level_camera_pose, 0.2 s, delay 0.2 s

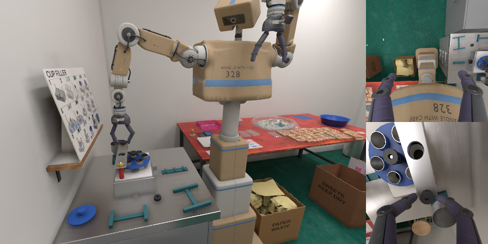R -308 371 851, 0 100 0, -100 0 4, 39, tips 0 -28 146, 0 27 146. L 350 -30 771, 0 100 0, -97 0 -25, 126, tips 0 75 146, 0 -74 147. Base. Camera 1409, 0 30 95, 100 0 0
R423593463500600500400500504039t500500500i500500500 L587492443500600500403500475126t500500500i500500500 B500500500

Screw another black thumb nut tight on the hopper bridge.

R423593463500600500400500504030t500504500i500496500
